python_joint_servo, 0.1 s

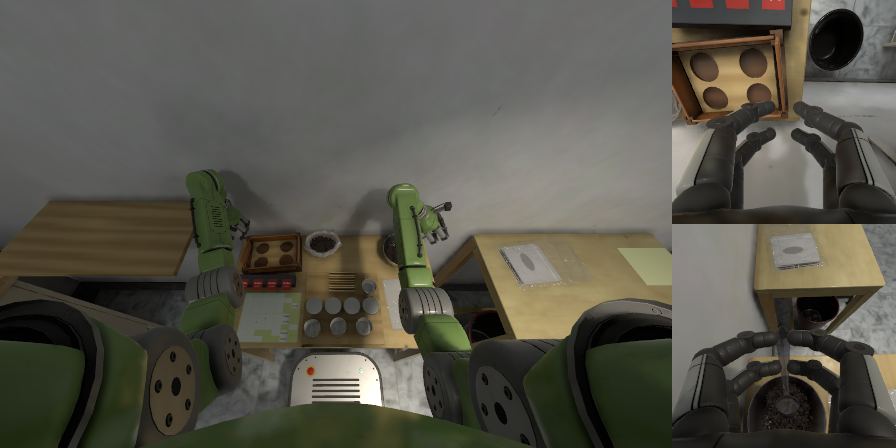R joints -1 4 39 60 91 124 -51, 537 -369 186, -1 -71 -71, -100 1 0, 8, tips 18 -13 130, 18 11 130, -18 10 130, -18 -11 130. L joints 19 15 35 54 132 132 22, 556 364 149, 0 0 -100, 1 100 0, 19, tips 18 17 146, 18 -17 146, -18 -17 147, -18 17 146. Torso joints 766. Base. Head 0 55. Camera 106 1 852, 57 0 -82, 0 -100 0
right.servo_j([-0.011, 0.063, 0.678, 1.048, 1.589, 2.163, -0.898])
right.gripper.move(0.008)
right.move_thumb(0.018, -0.013, 0.130)
right.move_index(0.018, 0.011, 0.130)
right.move_middle(-0.018, 0.010, 0.130)
right.move_ring(-0.018, -0.011, 0.130)
left.servo_j([0.338, 0.266, 0.612, 0.948, 2.301, 2.299, 0.382])
left.gripper.move(0.019)
left.move_thumb(0.018, 0.017, 0.146)
left.move_index(0.018, -0.017, 0.146)
left.move_middle(-0.018, -0.017, 0.147)
left.move_ring(-0.018, 0.017, 0.146)
torso.move(0.766)
base.move(0.000, 0.000, 0.000)
head.move(-0.002, 0.959)

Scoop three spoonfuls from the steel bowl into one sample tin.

right.servo_j([-0.014, 0.067, 0.665, 1.044, 1.592, 2.153, -0.881])
right.gripper.move(0.006)
right.move_index(0.018, 0.010, 0.130)
right.move_middle(-0.018, 0.009, 0.129)
right.move_ring(-0.018, -0.008, 0.129)
left.move_middle(-0.018, -0.017, 0.146)
